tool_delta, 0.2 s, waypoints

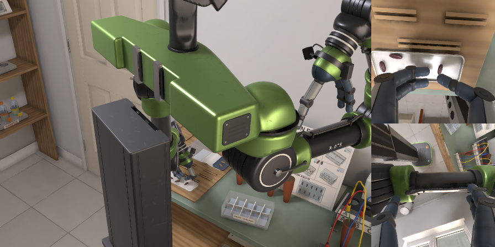R 297 483 802, 0 100 0, 85 0 53, 126, tips 0 -75 146, 12 74 147, -12 74 147. L -13 1240 1490, -1 100 0, 77 1 -64, 12, tips 0 15 129, 12 -14 131, -12 -14 131. Base. Camera 2128, 0 54 84, 100 0 0

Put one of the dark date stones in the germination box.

R501500500 L502516520499501501499t500500501i500500500m500500500 B500500500
